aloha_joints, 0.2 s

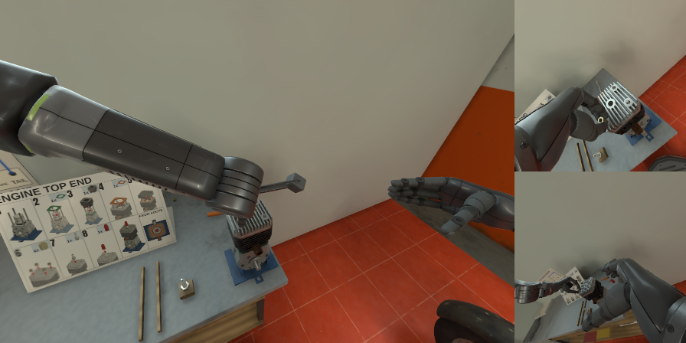R joints 26 127 -62 118 33 60 137, 279 -353 371, 1 98 -17, 100 -2 -6, 96, tips 15 -12 123, 21 106 124, 4 106 125, -13 107 122, -28 104 102. L joints 128 8 -116 118 79 -69 115, 384 -23 263, 0 0 -100, -100 -8 0, 5, tips 14 -36 124, 23 -53 125, 7 -58 125, -10 -43 56, -22 -42 51. Torso joints 383. Base. Camera 76 -16 639, 79 -12 -61, -15 -99 0
[2.227, 0.139, -2.021, 2.055, 1.379, -1.212, 2.015, 0.05, 0.014, -0.036, 0.124, 0.023, -0.053, 0.125, 0.007, -0.058, 0.125, -0.010, -0.043, 0.056, -0.022, -0.042, 0.051, 0.446, 2.220, -1.079, 2.059, 0.583, 1.046, 2.387, 1.00, 0.015, -0.012, 0.123, 0.021, 0.106, 0.124, 0.004, 0.106, 0.125, -0.013, 0.107, 0.122, -0.028, 0.104, 0.102, 0.383, 0.000, 0.000, 0.000]

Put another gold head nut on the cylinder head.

[2.217, 0.135, -2.029, 2.057, 1.364, -1.209, 2.025, 0.00, 0.013, -0.048, 0.120, 0.023, -0.051, 0.125, 0.006, -0.048, 0.121, -0.010, -0.043, 0.056, -0.022, -0.042, 0.051, 0.446, 2.220, -1.079, 2.059, 0.583, 1.046, 2.387, 1.00, 0.015, -0.012, 0.123, 0.021, 0.106, 0.124, 0.004, 0.106, 0.125, -0.013, 0.107, 0.122, -0.028, 0.104, 0.102, 0.383, 0.000, 0.000, 0.000]
